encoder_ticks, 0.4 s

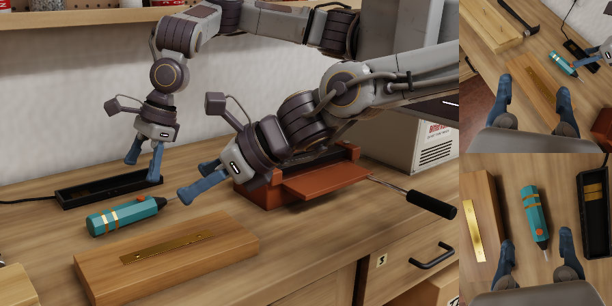R joints 106 45 68 90 66 6 131, 492 -275 111, 37 -3 -93, 7 -100 6, 72. L joints 107 19 63 93 18 10 116, 507 -44 176, 53 -63 -57, -77 -64 0, 72. Torso joints 536. Base. Camera 795 450 446, -53 -76 -37, -82 57 0
3252,2554,2826,3074,2797,2111,3535,72,3263,2261,2761,3104,2247,2157,3365,72,536,0,0,2048

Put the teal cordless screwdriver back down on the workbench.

done
